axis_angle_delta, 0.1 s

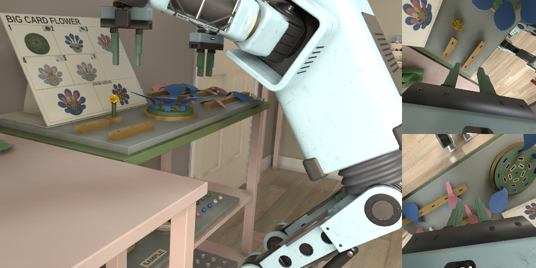R 412 -110 933, -1 6 -100, 28 96 5, 28. L 414 290 991, 0 -1 -100, -93 -38 1, 40. Base. Camera -219 1121 1085, 44 -86 -25, -88 -47 5

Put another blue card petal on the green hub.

right position: 0.1 -5.4 -0.4; rotation: -0.32 -0.90 0.29 5.3
left position: 0.0 0.0 0.1
base: 0.0 0.0 0.0
